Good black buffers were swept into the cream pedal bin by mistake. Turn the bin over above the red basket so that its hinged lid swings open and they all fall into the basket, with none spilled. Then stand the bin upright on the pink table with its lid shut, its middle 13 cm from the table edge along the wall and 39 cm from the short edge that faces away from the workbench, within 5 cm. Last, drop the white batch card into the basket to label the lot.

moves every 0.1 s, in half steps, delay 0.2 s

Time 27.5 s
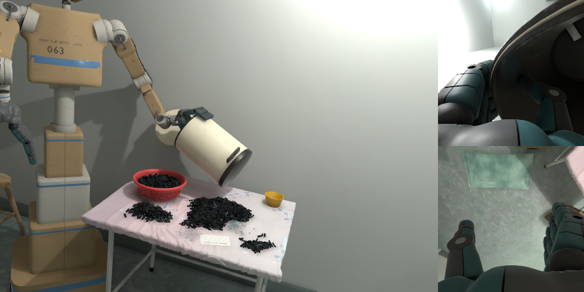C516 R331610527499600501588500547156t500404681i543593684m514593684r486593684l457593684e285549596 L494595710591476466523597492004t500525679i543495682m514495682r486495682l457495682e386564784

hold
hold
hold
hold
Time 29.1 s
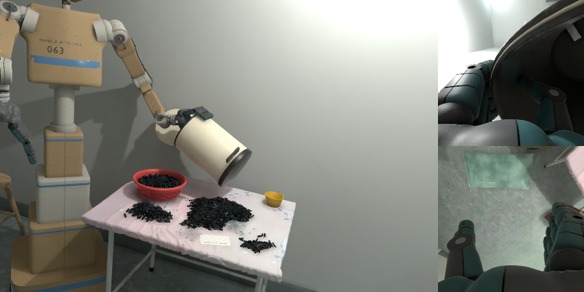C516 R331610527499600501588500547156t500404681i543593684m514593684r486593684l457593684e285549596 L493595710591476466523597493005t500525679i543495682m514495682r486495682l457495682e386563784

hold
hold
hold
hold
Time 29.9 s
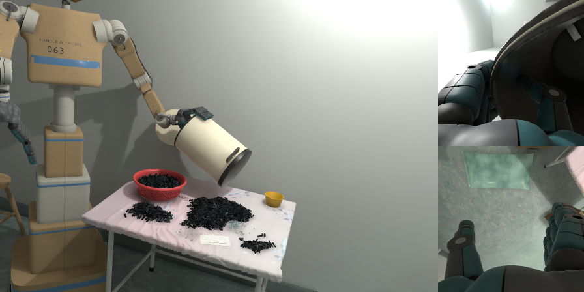C516 R331610527499600501588500547156t500404681i543593684m514593684r486593684l457593684e285549596 L493595710591476466523597493005t500525679i543495682m514495682r486495682l457495682e386563784

hold
hold
hold
hold
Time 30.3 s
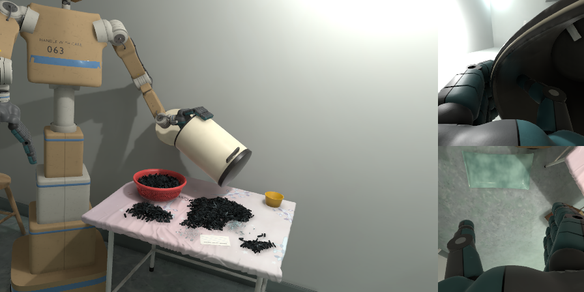C516 R331610527499600501588500547156t500404681i543593684m514593684r486593684l457593684e285549596 L493595710591476466523597493005t500525679i543495682m514495682r486495682l457495682e386563784

hold
hold
hold
hold
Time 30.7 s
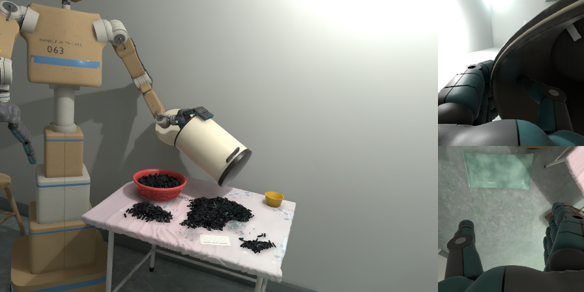C516 R331610527499600501588500547156t500404681i543593684m514593684r486593684l457593684e285549596 L493595710591476466523597493005t500525679i543495682m514495682r486495682l457495682e386563784

hold
hold
hold
hold
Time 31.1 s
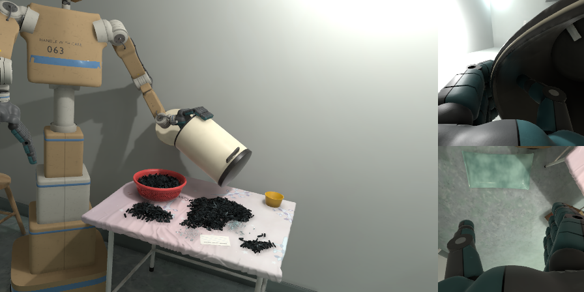C516 R331610527499600501588500547156t500404681i543593684m514593684r486593684l457593684e285549596 L493595710591476466523597493005t500525679i543495682m514495682r486495682l457495682e386563784

hold
hold
hold
hold
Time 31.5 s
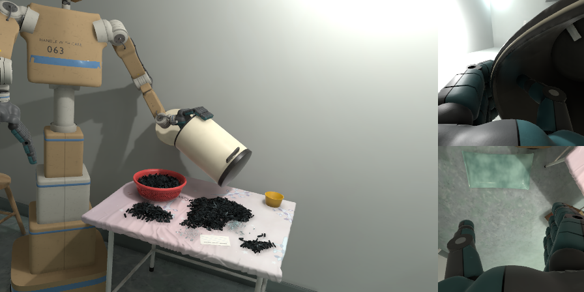C516 R331610527499600501588500547156t500404681i543593684m514593684r486593684l457593684e285549596 L493595710591476466523597493005t500525679i543495682m514495682r486495682l457495682e386563784

hold
hold
hold
hold
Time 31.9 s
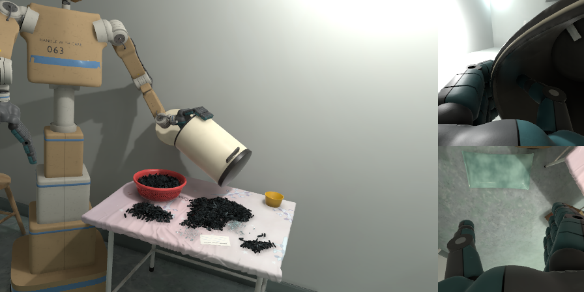C516 R331610527499600501588500547156t500404681i543593684m514593684r486593684l457593684e285549596 L493595710591476466523597493005t500525679i543495682m514495682r486495682l457495682e386563784

hold
hold
hold
hold
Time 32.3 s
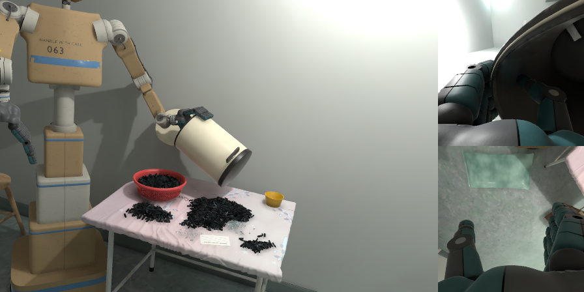C516 R331610527499600501588500547156t500404681i543593684m514593684r486593684l457593684e285549596 L493595710591476466523597493005t500525679i543495682m514495682r486495682l457495682e386563784

hold
hold
hold
hold
hold
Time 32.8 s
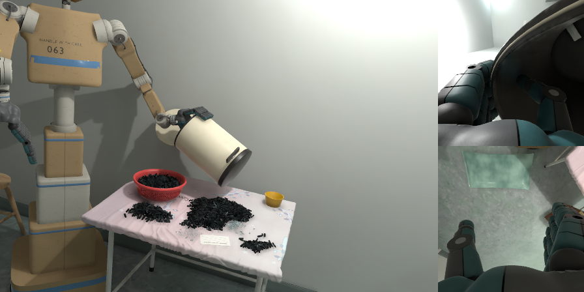C516 R331610527499600501588500547156t500404681i543593684m514593684r486593684l457593684e285549596 L493595710591476466523597493005t500525679i543495682m514495682r486495682l457495682e386563784

hold
hold
hold
hold
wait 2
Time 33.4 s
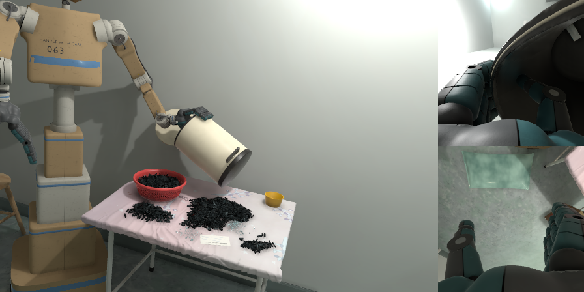C516 R331610527499600501588500547156t500404681i543593684m514593684r486593684l457593684e285549596 L493595710591476466523597493005t500525679i543495682m514495682r486495682l457495682e386563784

hold
hold
hold
hold
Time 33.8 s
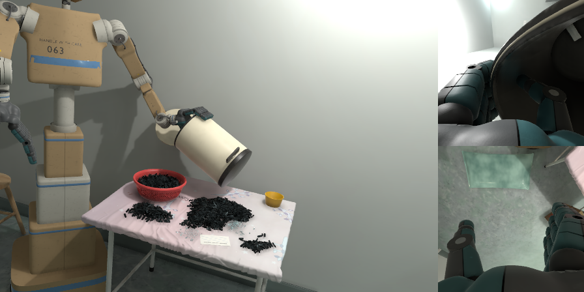C516 R331610527499600501588500547156t500404681i543593684m514593684r486593684l457593684e285549596 L493595710591476466523597493005t500525679i543495682m514495682r486495682l457495682e386563784

hold
hold
hold
hold
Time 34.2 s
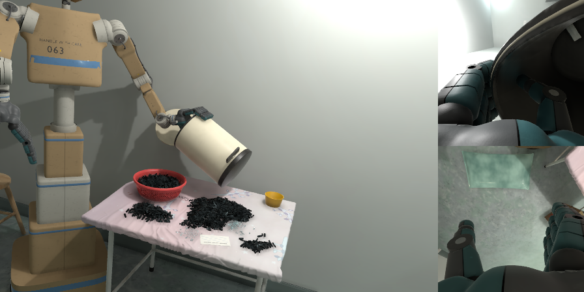C516 R331610527499600501588500547156t500404681i543593684m514593684r486593684l457593684e285549596 L493595710591476466523597493005t500525679i543495682m514495682r486495682l457495682e386563784

hold
hold
hold
hold
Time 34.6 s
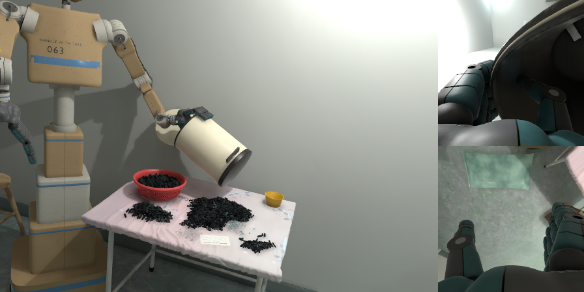C516 R331610527499600501588500547156t500404681i543593684m514593684r486593684l457593684e285549596 L493595710591476466523597493005t500525679i543495682m514495682r486495682l457495682e386563784

hold
hold
hold
hold
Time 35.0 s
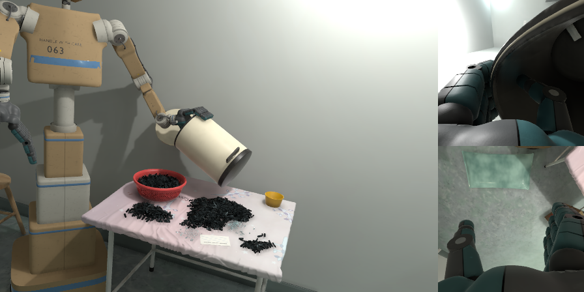C516 R331610527499600501588500547156t500404681i543593684m514593684r486593684l457593684e285549596 L493595710591476466523597493005t500525679i543495682m514495682r486495682l457495682e386563784

hold
hold
hold
L493474492486488465500
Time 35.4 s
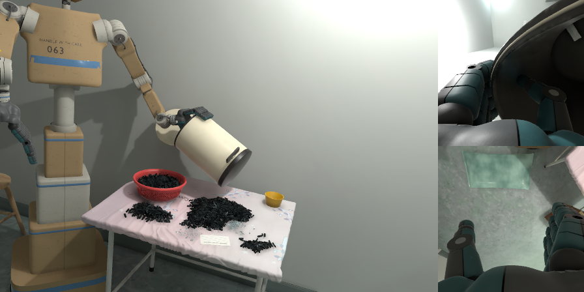C516 R331610527499600501588500547156t500404681i543593684m514593684r486593684l457593684e285549596 L493595710591476466523597493005t500525679i543495682m514495682r486495682l457495682e386563784

L482472481483480452500
L471472469482478445500
L463472461482478445500
L452470451483480446500
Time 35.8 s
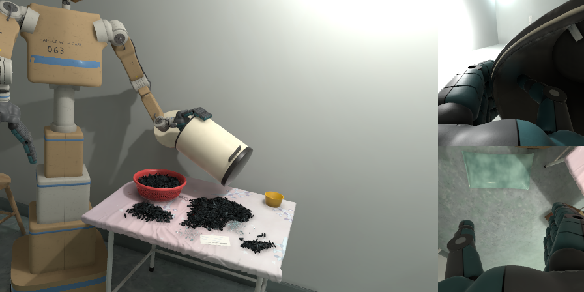C516 R331610527499600501588500547156t500404681i543593684m514593684r486593684l457593684e285549596 L492594708590468472531595493005t500526679i543495682m514495682r486495682l457495682e384569778

L441464446486482445500
L436456444487484443500
L435448445487488443500
L436436448489490444500
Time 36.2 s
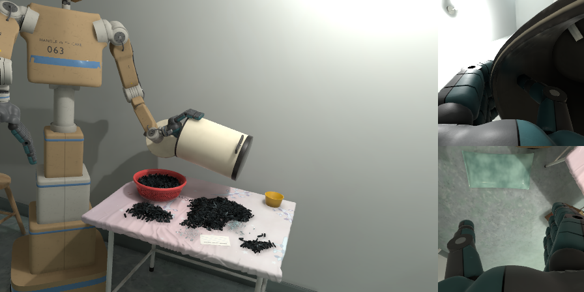C516 R331610527499600501588500547156t500404681i543593684m514593684r486593684l457593684e284549596 L482593698584448487552585495006t500526679i543495682m514495682r486495682l457495682e380582759

L438428453489494444500
L442424464487496443500
L446420468487498443500
L451420477489500444500
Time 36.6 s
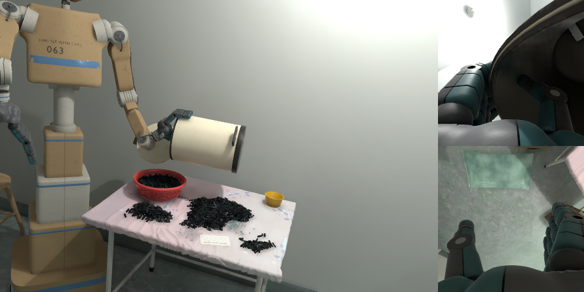C516 R331610527499600501588500547156t500404681i543593684m514593684r486593684l457593684e284549596 L469591688576436494564577500007t500526679i543494682m514494682r486494682l457494682e375587746

L458422481491500445500
L462428487491502445500
L465432490492502446500
L467434491494502446500
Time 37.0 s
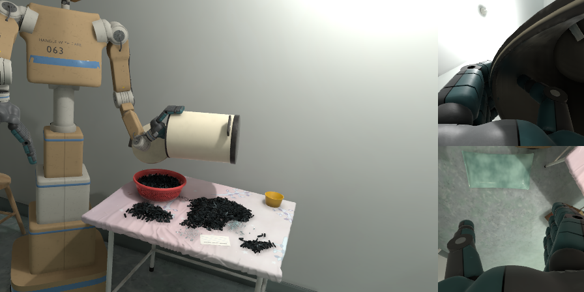C516 R331610527499600501588500547156t500404681i543593684m514593684r486593684l457593684e284549596 L460585683569428497572569501007t500527679i543494682m514494682r486494682l457494682e372588742

L468438494493502448500
L469440495493504448500
L471444495493504448500
L476446495493502448500
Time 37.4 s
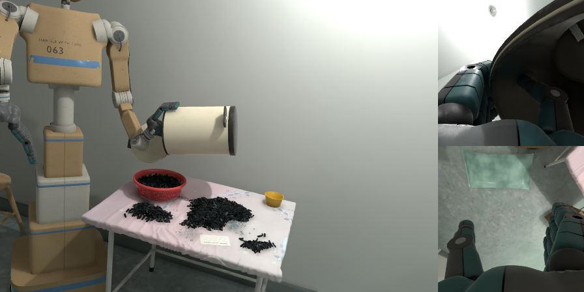C516 R331610527499600501588500547156t500404681i543593684m514593684r486593684l457593684e285549596 L454581682563422497578563501007t500527679i543494682m514494682r486494682l457494682e370588741

L476448495495502449500
L475452497495504449500
L475454497494504451500
L475454497494502451500
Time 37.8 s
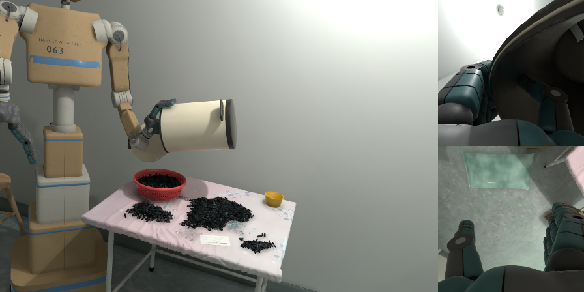C516 R331610527499600501588500547156t500404681i543593684m514593684r486593684l457593684e285549596 L449578682557418497582557500007t500527678i543493682m514493682r486493682l457493682e369588742

L475456497494502438500
L475456497495504436500
L478454496496504443500
L475456497495504449500
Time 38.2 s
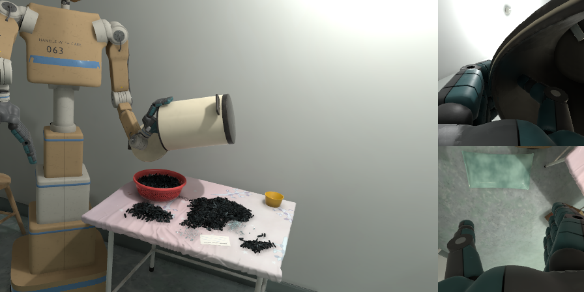C516 R330610527499600501588500547156t500404681i543593684m514593684r486593684l457593684e285549596 L445576683551414497586551498009t500527678i543493683m514493683r486493683l457493683e370588741

L473460501495504449500
L472462503495504449500
L474462503495504449500
L476462504495504440500
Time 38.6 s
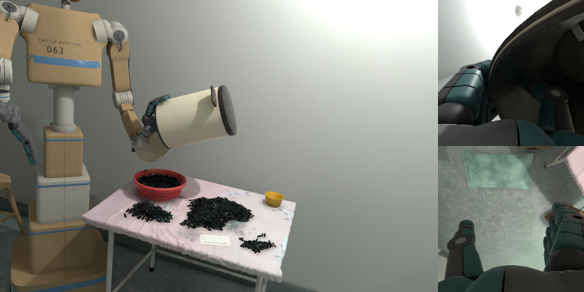C516 R331610527499600501588500547156t500404681i543593684m514593684r486593684l457593684e285549596 L442573683543410497590543495009t500527678i543493683m514493683r486493683l457493683e371588741

L476462504493504439500
L477458502493506444500
L478460505493506448500
L476460509492506450500
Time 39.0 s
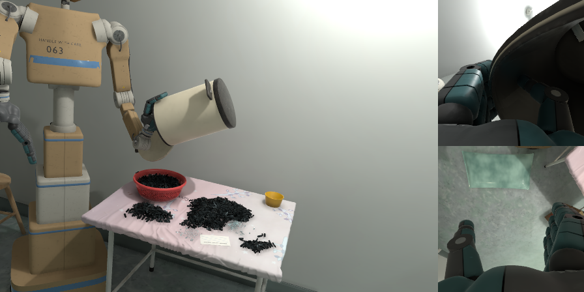C516 R331610527499600501588500547156t500404681i543593684m514593684r486593684l457593684e285549596 L438570684534406497594534492009t500527678i543492683m514492683r486492683l457492683e373588742

L476460509492506450500
L478458510492506450500
L480458510491504449500
L481458509491506449500
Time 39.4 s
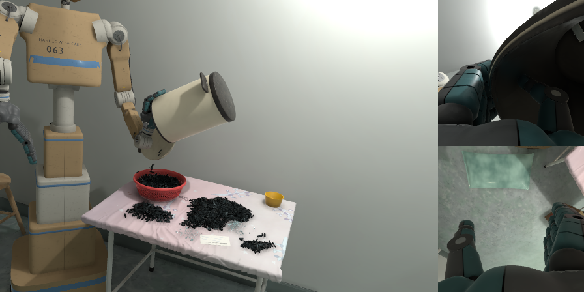C516 R331610527499600501588500547156t500404681i543593684m514593684r486593684l457593684e285549596 L436568685530405497595530488009t500527678i543492683m514492683r486492683l457492683e373587744

L481458509490506451500
L482458509490506451500
L482458511488506450500
L482458511488506450500
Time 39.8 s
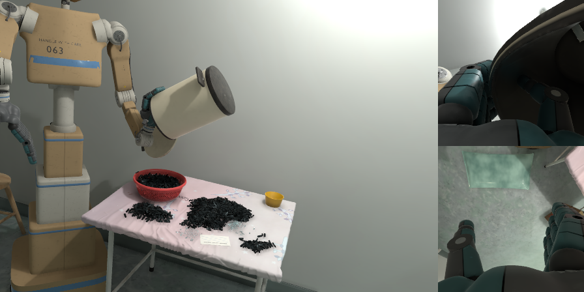C516 R331610527499600501588500547156t500404681i543593684m514593684r486593684l457593684e285549596 L433564687524403497595524483009t500527678i543492683m514492683r486492683l457492683e373587746

L483458512487506452500
L483458512487508452500
L483458512487508452500
L483458512486506454500
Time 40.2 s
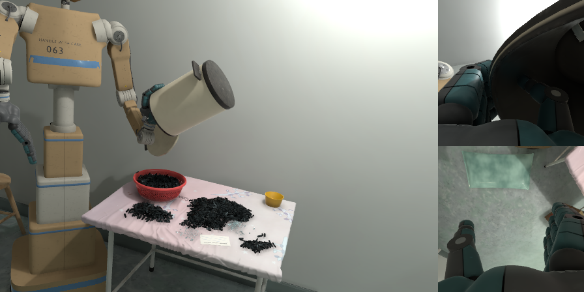C516 R331610527499600501588500547156t500404681i543593684m514593684r486593684l457593684e285549596 L432561689520402498596520479009t500527678i543492683m514492683r486492683l457492683e374586749

L483458512484506453500
L483458512484506453500
L484458510484506453500
L486464507
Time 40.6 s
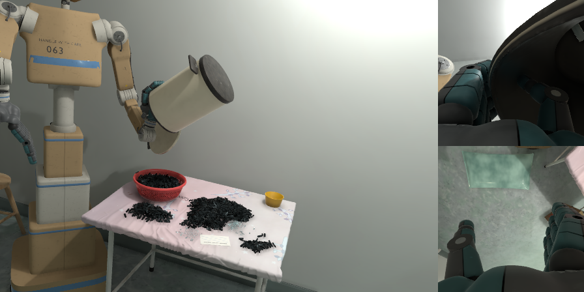C516 R331610527499600501588500547156t500404681i543593684m514593684r486593684l457593684e285549596 L431558692517401499595517473009t500527678i543492683m514492683r486492683l457492683e375585752

hold
hold
hold
hold
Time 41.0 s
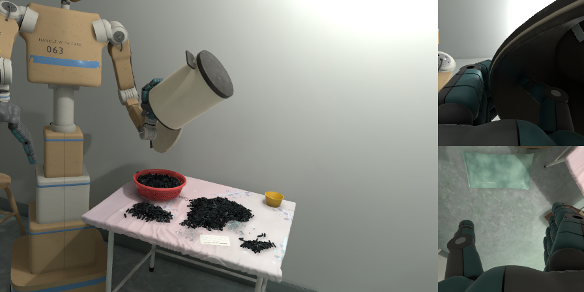C516 R331610527499600501588500547156t500404681i543593684m514593684r486593684l457593684e285549596 L430555694514401500594513470009t500527678i543492683m514492683r486492683l457492683e376584753

L487472500482502454500
L487472500480502449500
hold
L488474501483500452500
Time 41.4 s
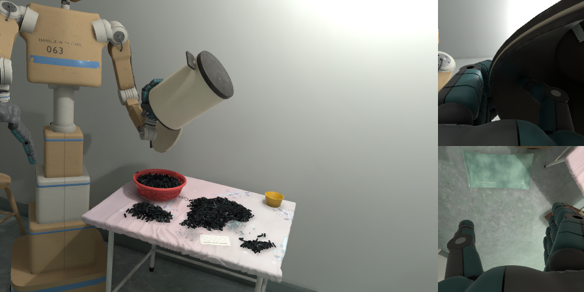C516 R331610527499600501588500547156t500404681i543593684m514593684r486593684l457593684e285549596 L430556694514401500595513470009t500527678i543492683m514492683r486492683l457492683e376584753

Re511480494 Le523496475
Re512474497 Le515490476
hold
hold
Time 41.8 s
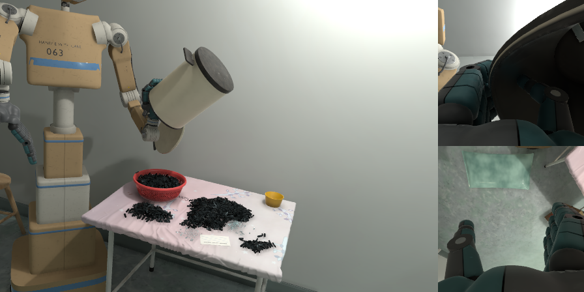C516 R331610527499600501588500547156t500404681i543593684m514593684r486593684l457593684e284552596 L430556693508400504595506469009t500527678i543491683m514491683r486491683l457491683e379587752

L488474501
L488474501486500458500
L488474501485500456500
hold
